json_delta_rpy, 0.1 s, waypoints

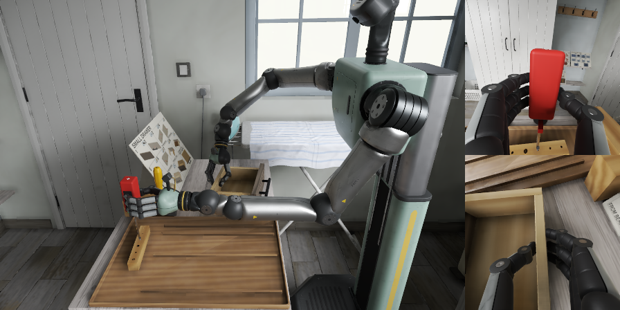R 578 -130 59, 9 64 -77, 98 -19 -4, 9, tips 0 -15 144, 23 12 146, 0 11 146, -23 11 146. L 810 206 201, 100 -8 2, -8 -100 1, 35, tips 0 28 145, 23 -25 146, 0 -25 146, -23 -25 145. Base. Camera 483 1022 725, 2 -91 -42, -100 -2 -2

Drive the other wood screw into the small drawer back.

{"right": {"position": {"x": 0.1, "y": 0.6, "z": 0.6}, "rotation": {"roll": 0.3, "pitch": -0.4, "yaw": 0.2}, "grip": 0.00, "thumb": {"thumb_x": 0.0, "thumb_y": 31.0, "thumb_z": -19.6}, "index": {"index_x": 0.0, "index_y": -19.2, "index_z": -9.1}, "middle": {"middle_x": 0.0, "middle_y": -18.4, "middle_z": -8.1}, "ring": {"ring_x": 0.0, "ring_y": -19.2, "ring_z": -9.3}}, "left": {"position": {"x": 0.1, "y": -1.3, "z": 1.0}, "rotation": {"roll": 0.2, "pitch": 0.1, "yaw": -0.1}, "grip": 0.17, "thumb": {"thumb_x": 0.0, "thumb_y": -35.3, "thumb_z": -15.7}, "index": {"index_x": 0.0, "index_y": 18.2, "index_z": -5.6}, "middle": {"middle_x": 0.0, "middle_y": 20.2, "middle_z": -6.8}, "ring": {"ring_x": 0.0, "ring_y": 22.0, "ring_z": -7.9}}, "base": {"forward": 0.0, "left": -0.3, "turn_left": 0.0}}
